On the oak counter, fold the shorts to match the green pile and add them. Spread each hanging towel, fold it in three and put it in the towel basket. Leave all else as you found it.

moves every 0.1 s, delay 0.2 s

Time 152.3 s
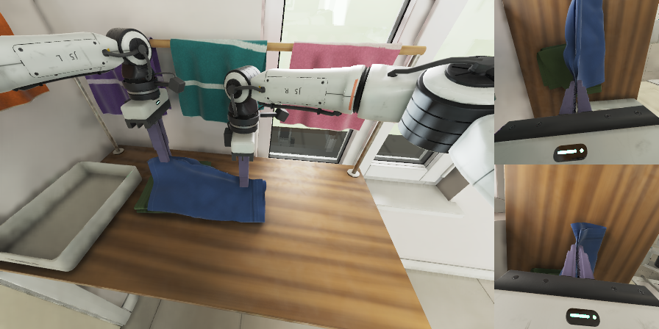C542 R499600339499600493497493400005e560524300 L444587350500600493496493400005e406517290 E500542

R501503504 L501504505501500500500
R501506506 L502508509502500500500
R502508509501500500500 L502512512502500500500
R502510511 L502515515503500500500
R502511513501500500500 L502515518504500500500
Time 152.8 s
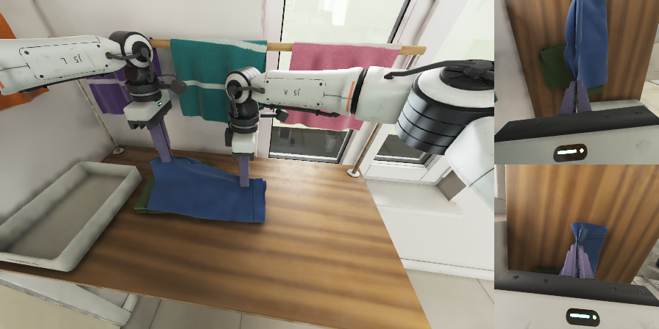C542 R499602341499600493497493400005e559526301 L444589353500600495496495400005e408519291 E500542

R502511513502500500500 L502515518504500500500
R502511512 L503515517503500499500
R502510511 L503514516503500499500
R502508511502500499500 L502512515504500500500
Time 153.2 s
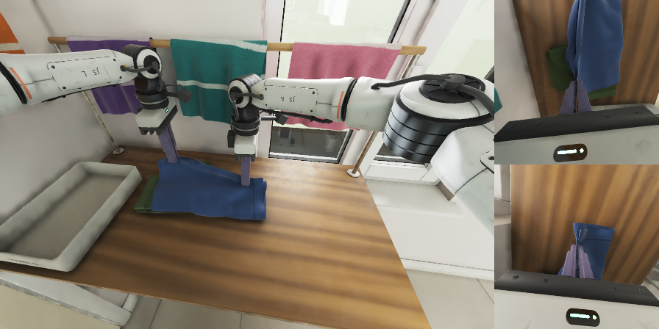C542 R500607347499600495497495400005e556530301 L445596361500600500496500400005e412524294 E500542

R502507510 L501511513504500500500
R501506509502500500500 L501509511503500500500
R501506509 L502509511503500499500
R502506509502500500500 L502508511503500499500
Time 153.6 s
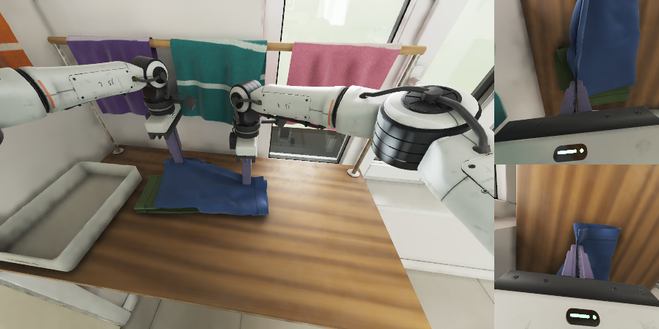C542 R501611352500600497497497400005e553533301 L446602367501600505496505400005e415527296 E500542

R501506507 L501507510503500500500
R501505507 L501507508503500500500
R501503505501500499500 L501505506
R501502503 L500503504501500500500
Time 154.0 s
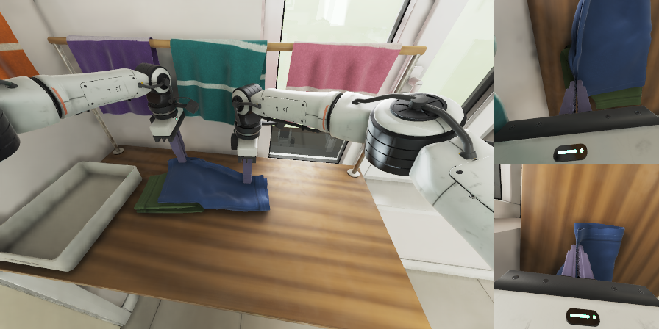C542 R501613355500600499497499400005e551535301 L447605371501600508496509400005e416529297 E500542

R501501502501500500500 L501501503501500500500
L500500501
hold
hold
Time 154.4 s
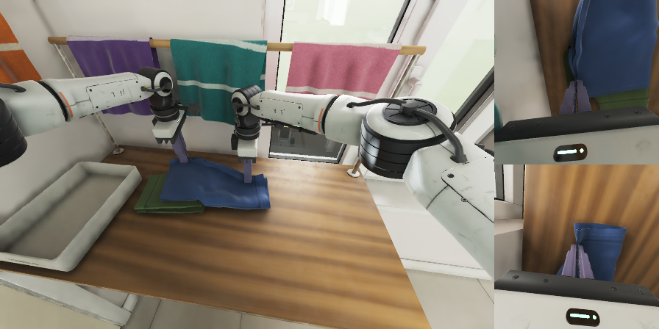C542 R501614356500600500496500400005e551535301 L447606373501599510496510401005e417530297 E500542

hold
R500500501500500500510 L500500501501500500505
R500500502500500500515 L500500501501500500514
R500500503 L500500502501500500500
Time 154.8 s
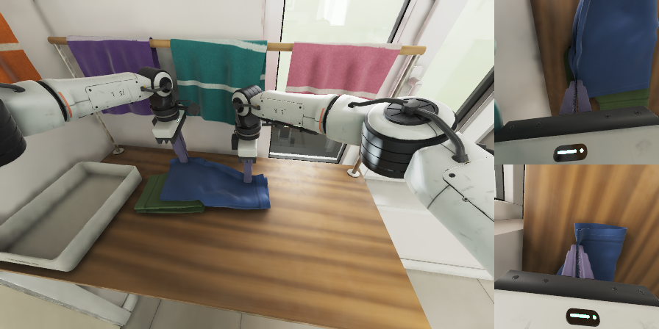C542 R501614357500600500496500400005e551535301 L447606373502599511497511401005e417530297 E500542

R500500504501500500523 L500500503502500500523
R500500505502500500500 L501500503502500500500
R500499505502500499510 L501500503503500499517
R500499504 L501500503503500499500
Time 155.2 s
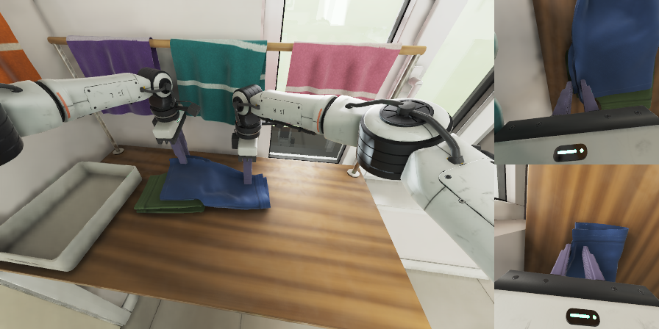C542 R502614358500600501496501400030e550536301 L447606374502599513497513401028e416530297 E500542

R500499503502499500500 L499499502504500500500
R501496502504499500500 L500497502506500500500
R501491502506500499500 L500493502508500499500
R501486501508499499500 L500489501510501498500
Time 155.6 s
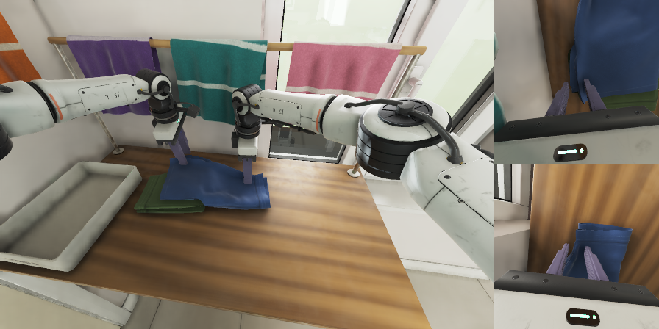C542 R502613360501600505497505400040e551534301 L447606375502598520497520402039e412529295 E500542

R502482500509498499504 L500487501511502499503
R504480500508498499500 L500486501509502499500e485488490
R504480499506498499500 L501486500506502499504
R506482497504497498500 L502488497503503500500
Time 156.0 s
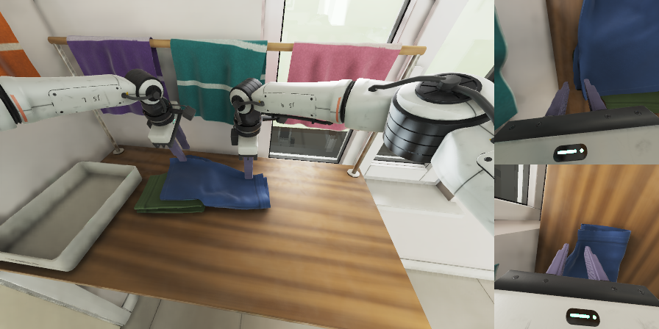C542 R503606360502598518500518402040e558526301 L447600376504594535495535406039e404524290 E500542

R510483493502496498500 L503490494500504501505
R517483489500494498500 L505489491499505502500
R522483485500492498500e526481493 L507490488498506503500
R526484482500491498500 L509490486497508503500
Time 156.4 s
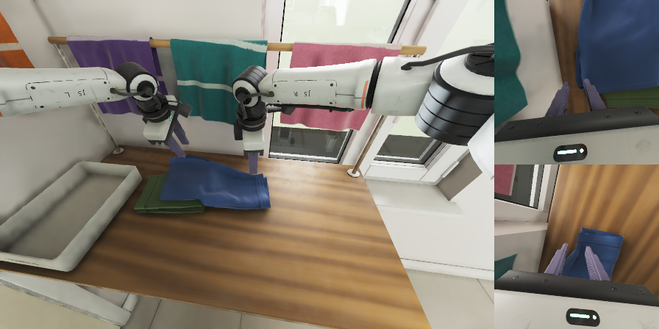C542 R509597356503597523508522403044e566519299 L449594372505593536488536408044e402521288 E500542

R530484480499490497500 L511490485497509503500
R533484478499489497500 L513491484497509504500
R534484476499488497500 L515492483496510504500
R535485475499488497500 L515492483496511504500
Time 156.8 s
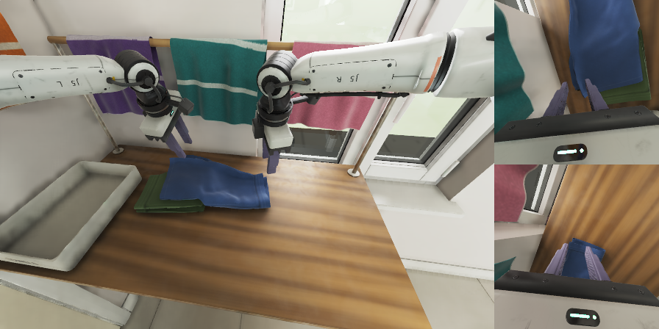C542 R521590348504597523522522405044e582511294 L454590367505595532475532409044e402518288 E500542

R534487475499488497503 L515494483496511504503
R532488477499488497500 L515496485497510504500
R531489478500489497500 L516498487497510504500
R529490478500489497500 L517499489497511503500
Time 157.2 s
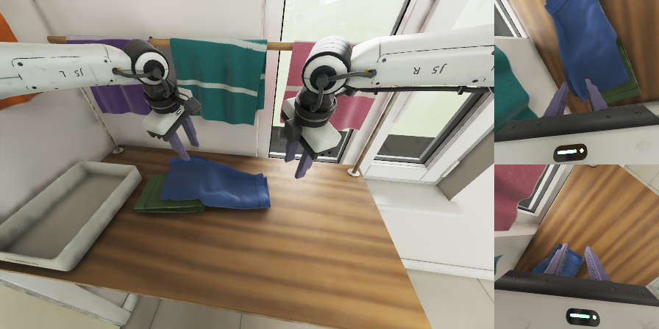C542 R535584337503597524541521411044e599508285 L460588359504596526459525413044e405515289 E500542

R528491478500488496503e526497478 L518500490497512503500
R528492478500488496500e525498476 L520501490496512503500
R529492477500488496500 L522501490497513503500
R529492475499487495500 L524502490497515504500
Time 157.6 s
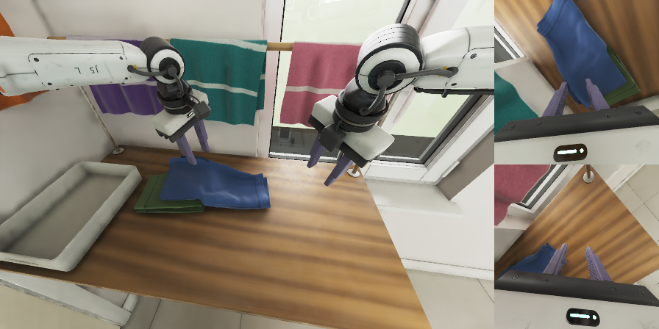C542 R548580328503596526557520420047e612508274 L468588355503598521442518420047e410515291 E500542

R528492475500486495500 L525502490497516504500
R528493476500486496500 L526502491497516503500
R528493476500486496500 L527501491496516503503e524498507
R527494477500487495500 L527501491496515504500
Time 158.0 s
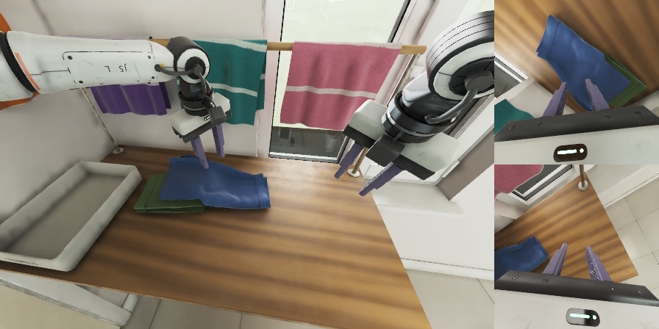C542 R561576316503596528574516435047e624512261 L480588350502599516424511436047e419515294 E500542

R525495478500488495500 L526502492497515504500
R522496480500488495500 L524503493497515503500
R520496482500489496500 L523502495497514502500
R518496484500490496500 L521502495497513502500
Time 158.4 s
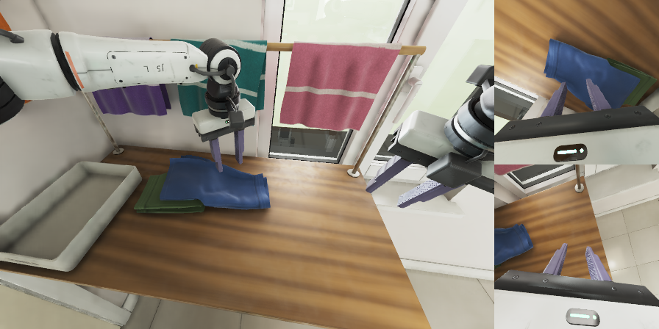C542 R572574307504595530587512451047e633519248 L491589347499600510410504456050e430516297 E500542

R516497486500491497500 L519503496498512502500
R513497489501492497500 L517504497498511502500
R511497490501493497500 L517506498497511502500
R510498491500494497500 L517508498497511502500
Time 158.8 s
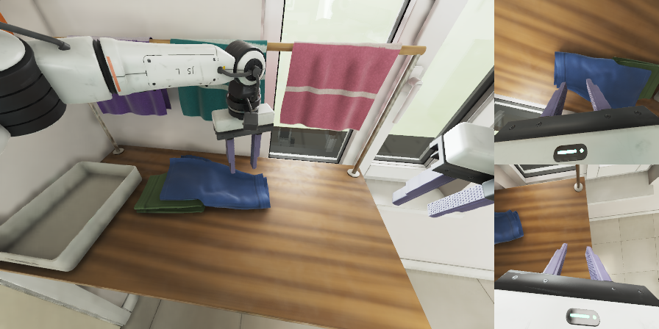C542 R580572300504595532594508466047e637527238 L501591345497600505403498476050e440518299 E500542

R510499492500494497500 L516509498497510502500
R508499492501494497500 L514509498497509502500
R507499493501495498500 L512508498498508502500
R505499496500496499500 L509506499499506501500
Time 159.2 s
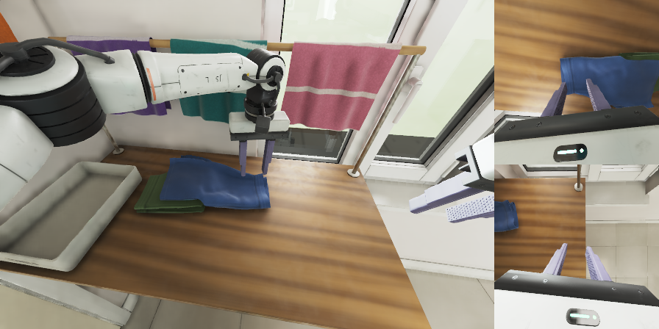C542 R584572296505594534597504475047e638532233 L508595344494600501401494491050e450522299 E500542

R503500497500498499500 L505505500499504501500
R502500499 L502503500
hold
hold
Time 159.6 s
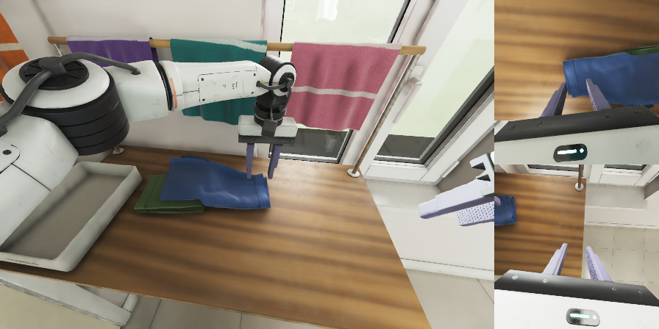C542 R585571295505594534598503478047e639534230 L510597343493600500400493496050e454524299 E500542

hold
hold
L501503501
L503507502
L504513502
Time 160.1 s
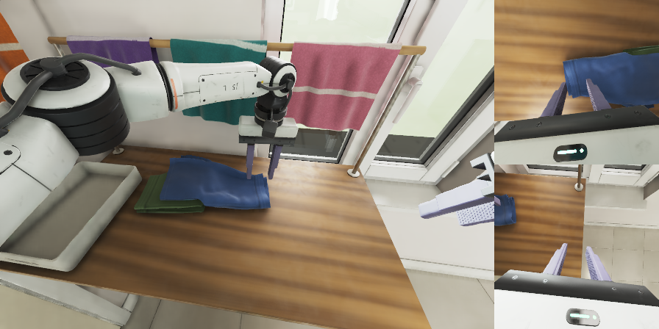C542 R585571295505594534597503478047e639534231 L510597344493600500400493496050e454524299 E500542

L505518502500500501500
L506520503500499501500
L506521503500499501500
L504520503
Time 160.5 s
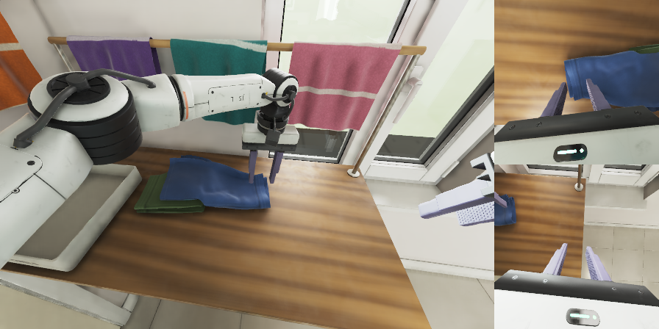C542 R585571295505594534597503478047e639534231 L512605345492600499400492495050e458529299 E500542

L503517502
L501514501
L500513500
L500512500
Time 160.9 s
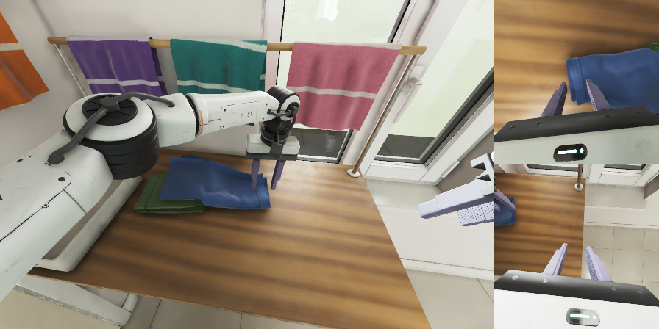C542 R585571295505594534597503478047e639534231 L513613345491600499400491495050e462534299 E500542

L500511500
L500508500
L500505501
hold
